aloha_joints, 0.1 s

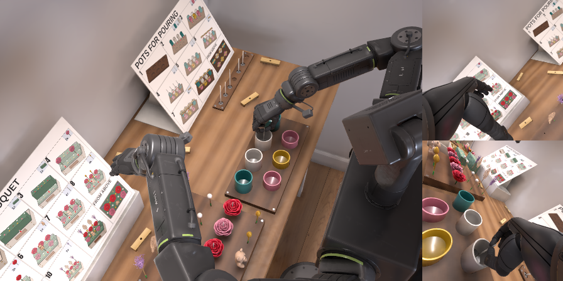R joints 68 96 -84 133 82 -33 -2, 389 -285 881, 8 6 -99, 77 64 10, 0, tips 14 31 90, 16 43 92, 5 36 61, -8 34 54, -18 33 49. L joints 139 35 -120 101 100 -61 52, 541 118 1132, 0 0 -100, -99 17 0, 81, tips 13 10 103, 18 -89 104, 3 -90 105, -11 -90 102, -24 -88 86. Torso joints 657. Base. Camera 148 532 1993, 27 -53 -81, -91 -41 -4
[2.434, 0.619, -2.093, 1.758, 1.744, -1.069, 0.902, 1.00, 0.013, 0.010, 0.103, 0.018, -0.089, 0.104, 0.003, -0.090, 0.105, -0.011, -0.090, 0.102, -0.024, -0.088, 0.086, 1.179, 1.676, -1.473, 2.321, 1.426, -0.583, -0.043, 0.00, 0.014, 0.031, 0.090, 0.016, 0.043, 0.092, 0.005, 0.036, 0.061, -0.008, 0.034, 0.054, -0.018, 0.033, 0.049, 0.657, 0.000, 0.000, 0.000]

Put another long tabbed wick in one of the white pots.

[2.434, 0.619, -2.093, 1.758, 1.744, -1.069, 0.902, 1.00, 0.013, 0.010, 0.103, 0.018, -0.089, 0.104, 0.003, -0.090, 0.105, -0.011, -0.090, 0.102, -0.024, -0.088, 0.086, 1.178, 1.675, -1.474, 2.320, 1.424, -0.581, -0.042, 0.00, 0.014, 0.029, 0.090, 0.016, 0.045, 0.092, 0.005, 0.036, 0.061, -0.008, 0.034, 0.054, -0.017, 0.033, 0.050, 0.657, 0.000, 0.000, 0.000]
